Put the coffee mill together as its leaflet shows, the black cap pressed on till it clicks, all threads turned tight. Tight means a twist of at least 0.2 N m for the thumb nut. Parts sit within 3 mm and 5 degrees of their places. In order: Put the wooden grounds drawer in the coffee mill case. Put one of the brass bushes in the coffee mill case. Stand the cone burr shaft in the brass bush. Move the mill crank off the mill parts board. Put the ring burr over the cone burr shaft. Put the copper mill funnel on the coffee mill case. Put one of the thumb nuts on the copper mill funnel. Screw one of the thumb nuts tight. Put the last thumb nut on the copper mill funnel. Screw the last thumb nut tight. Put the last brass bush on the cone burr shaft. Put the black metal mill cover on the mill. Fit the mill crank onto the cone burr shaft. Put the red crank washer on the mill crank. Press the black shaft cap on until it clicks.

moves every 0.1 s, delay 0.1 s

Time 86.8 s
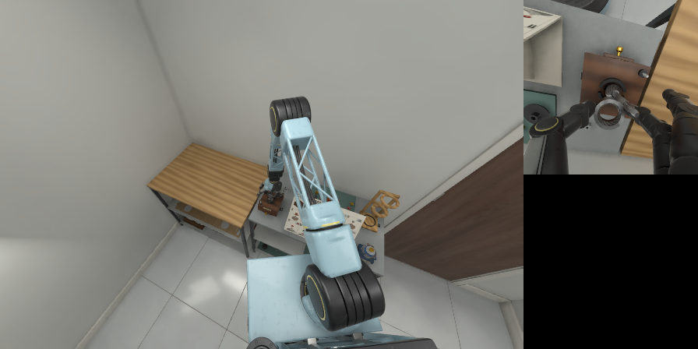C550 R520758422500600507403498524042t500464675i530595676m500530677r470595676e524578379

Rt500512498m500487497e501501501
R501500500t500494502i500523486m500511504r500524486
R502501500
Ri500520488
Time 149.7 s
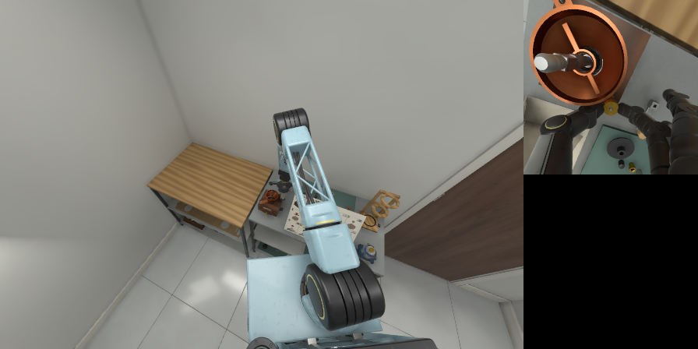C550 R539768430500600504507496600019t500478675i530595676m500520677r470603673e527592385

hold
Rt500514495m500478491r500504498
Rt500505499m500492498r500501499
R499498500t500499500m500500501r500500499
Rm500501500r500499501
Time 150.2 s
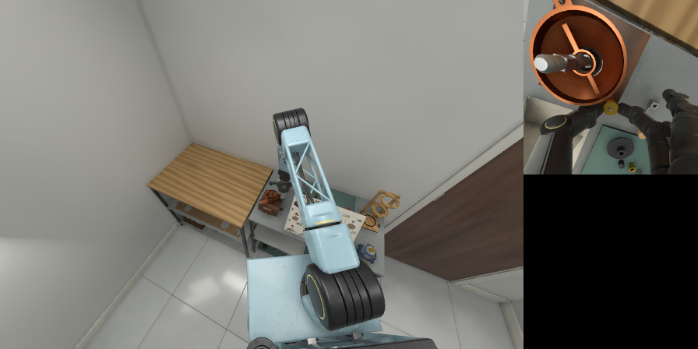C550 R539768430500600504507496600020t500477675i530595676m500520678r470604673e527592385

Rt500500499r500496502
Rt500500499m500500499r500498502
Rt500498499i500504498m500502499r500500501
Rt500498500
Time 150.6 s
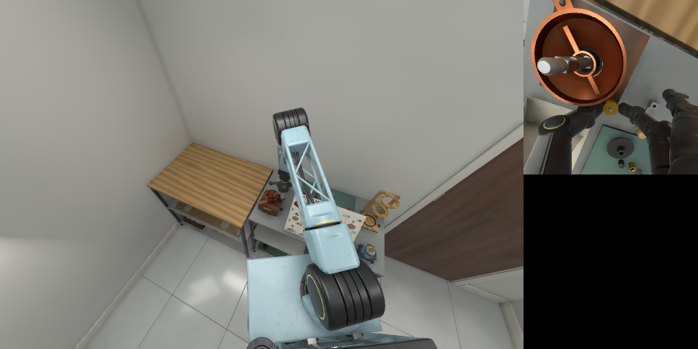C550 R539768430500600504507496600024t500475675i530595676m500522678r470602674e527591385

Rr500504498
Ri500509495m500501500r500508495
R500500500500498500500t500499501i500516491m500501501
R500500500500485500500i500516490m500501501r500511492
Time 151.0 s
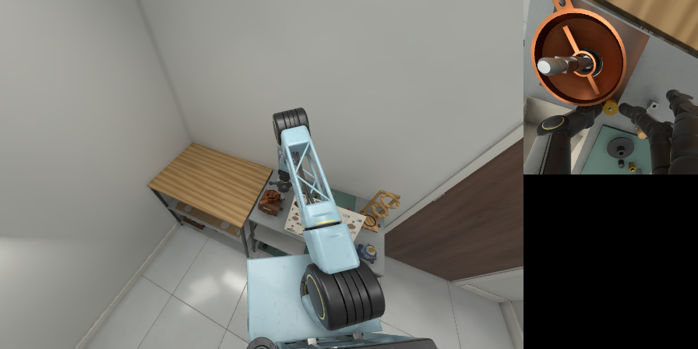C550 R539768430500600504506496600027t500474675i530602672m500524677r470607671e527591385

R500500500500470500500t500499501i500516489m500501501
R501500500500461500500i500511491m500501500r500508494
R500500500500459500500i500508493r500510492e518499502
R500500500500464500500i500503497r500508493
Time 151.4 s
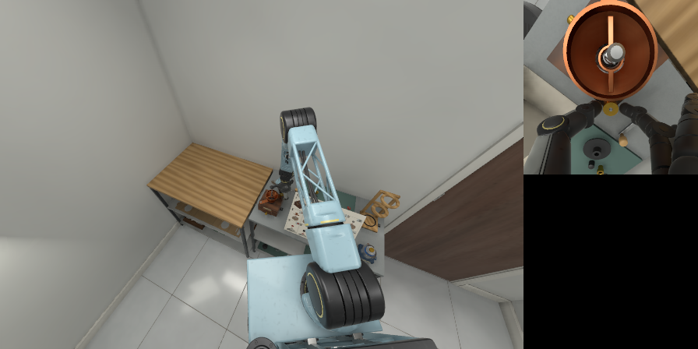C550 R539768430498600504462496592029t500472676i530621660m500525678r470618663e533591386

R499500500500472500500i500503497
R500499500500485500500i500503497r500503497
R501499500500495500500r500504496
Ri500506495
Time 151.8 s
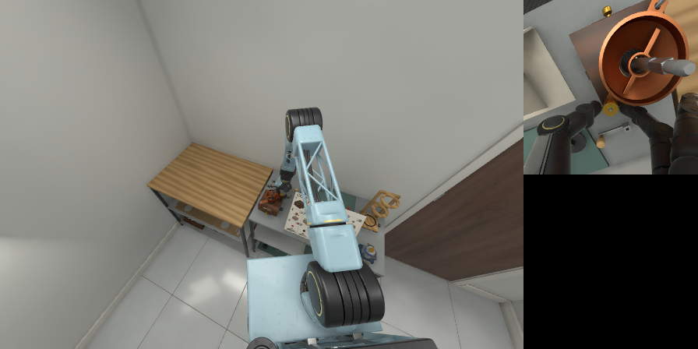C550 R539768430497600503433496574030t500472676i530618663m500525678r470621660e538590386

Ri500507494
Ri500508493r500505496
R500500500i500503497
R500501500r500503497
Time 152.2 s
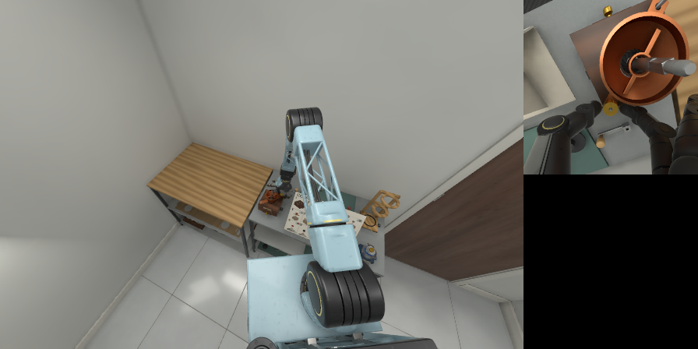C550 R539768430497600503433496574030t500472676i530625657m500525678r470623658e538590386

hold
hold
hold
R500500499500501500500t500504500m500497500
Rt500505500m500496500
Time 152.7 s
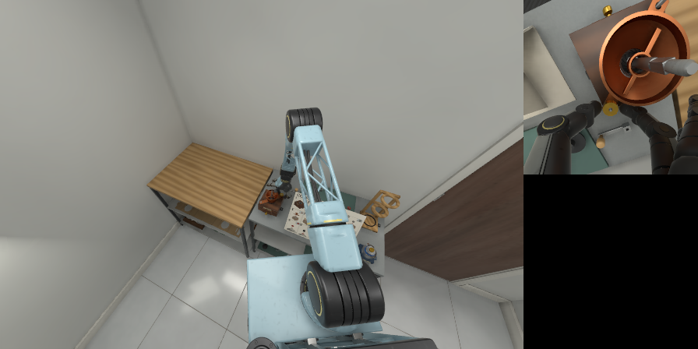C550 R539768430497600503433496574030t500472676i530624657m500525678r470625657e539591386

R500500500500501500500t500505500m500496500
R500500500500502500500t500505500m500496500
Rt500503499m500496499r500499501
R500500500500501500500t500511496i500495504m500484494r500494505
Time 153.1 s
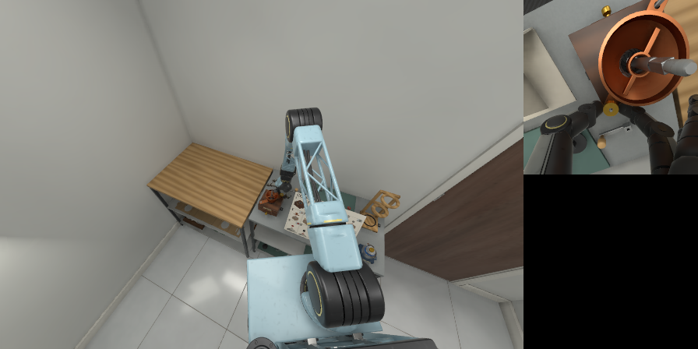C550 R539768430497600503434496575023t500476676i530624657m500522678r470625657e538591386

R500500500500502500500t500518492i500493506m500473488r500493506
R500500500500504500500t500521491i500492506m500470486r500492506
R500499500500512500500i500492506m500470486r500492506
R500499500500522500500i500492506r500492506
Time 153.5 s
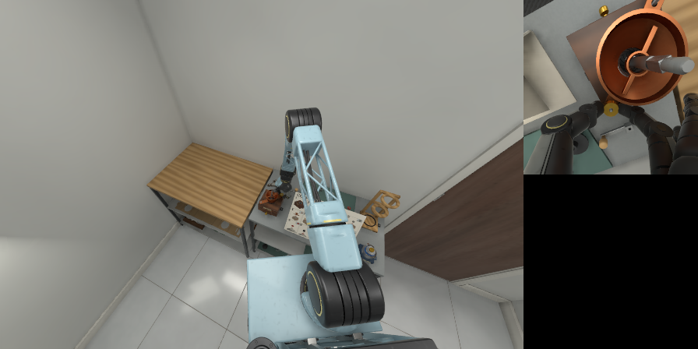C550 R539768430498600503437496578019t500478675i530618662m500521677r470618662e538591386

R500499500500529500500i500492505r500492505
R499499500500531500500i500492505r500492505
R500499500500530500500i500492505r500492505
R500500500500527500500i500492505m500471487r500492505
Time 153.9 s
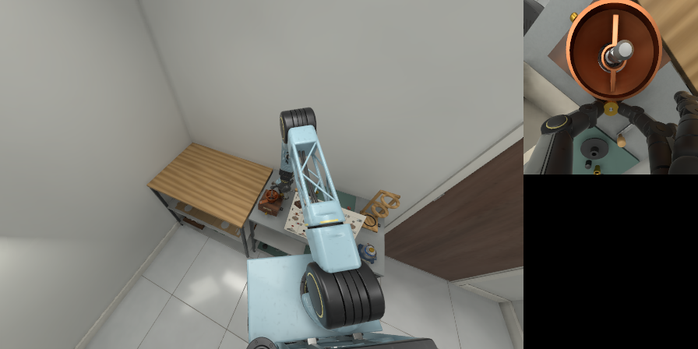C550 R539768430499600504471496596019t500478675i530608669m500520677r470608669e532591385

R500500500500517500500i500492505r500492505
Ri500492504r500492504
hold
hold
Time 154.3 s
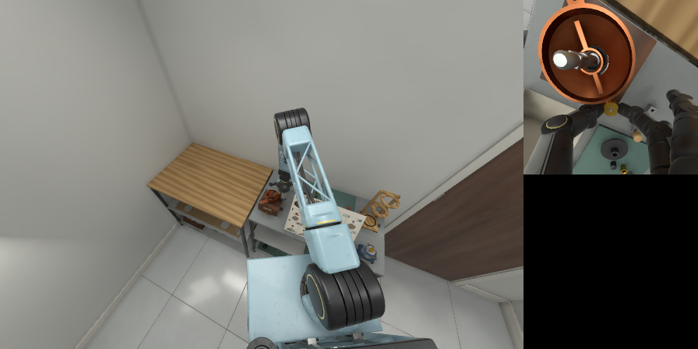C550 R539768430500600504496496600019t500478675i530599674m500520677r470599675e528592385

Rt500510496i500500501m500485494r500501500
Rt500501500i500503499m500499500r500503499
Rt500499500i500502499m500501500r500502499
hold
Rt500499500
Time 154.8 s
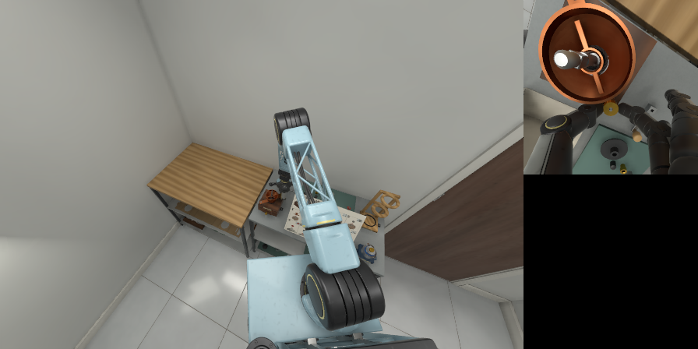C550 R539768430500600504496496600022t500476676i530598675m500522678r470598675e528591385

Rm500501500
Rt500497500m500503500
Rt500497499
hold
Rt500498500i500511494r500511494
Ri500516490m500501500r500516490
Ri500516490r500518489
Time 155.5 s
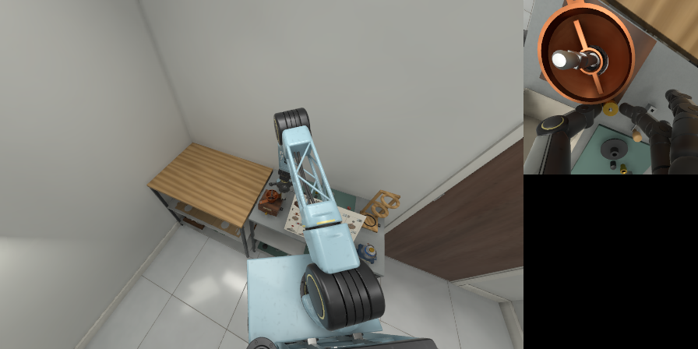C550 R539768430500600504496496600029t500473675i530601674m500525678r470601674e528592385

Ri500515489m500501500r500515489
Ri500511491r500510492
Rr500505495
R500498500t500496500i500504496m500504500
